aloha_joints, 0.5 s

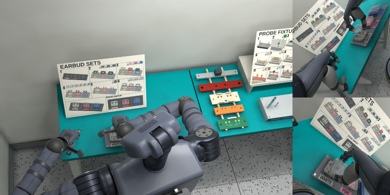R joints 53 17 -89 118 19 -106 101, 401 2 71, -2 1 -100, 98 -18 -2, 46, tips 15 15 124, 24 76 125, 6 76 125, -10 43 56, -22 42 51. L joints 12 65 -36 128 52 -52 8, 400 216 77, 0 0 -100, -74 67 0, 32, tips 16 -14 108, 16 -79 109, 6 -43 74, -10 -40 66, -21 -39 60. Torso joints 732. Base. Camera -299 273 1659, 44 -26 -86, -39 -92 7
[0.208, 1.139, -0.625, 2.237, 0.914, -0.904, 0.146, 0.33, 0.016, -0.014, 0.108, 0.016, -0.079, 0.109, 0.006, -0.043, 0.074, -0.010, -0.040, 0.066, -0.021, -0.039, 0.060, 0.933, 0.303, -1.556, 2.063, 0.331, -1.856, 1.765, 0.48, 0.015, 0.015, 0.124, 0.024, 0.076, 0.125, 0.006, 0.076, 0.125, -0.010, 0.043, 0.056, -0.022, 0.042, 0.051, 0.732, 0.000, 0.000, 0.000]

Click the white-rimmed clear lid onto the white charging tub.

[0.208, 1.138, -0.625, 2.237, 0.915, -0.903, 0.146, 0.33, 0.016, -0.014, 0.108, 0.016, -0.079, 0.109, 0.006, -0.043, 0.074, -0.010, -0.040, 0.066, -0.021, -0.039, 0.059, 0.924, 0.268, -1.552, 2.030, 0.325, -1.873, 1.779, 0.33, 0.018, 0.043, 0.118, 0.023, 0.061, 0.122, 0.006, 0.062, 0.121, -0.010, 0.043, 0.056, -0.021, 0.041, 0.051, 0.732, 0.000, 0.000, 0.000]
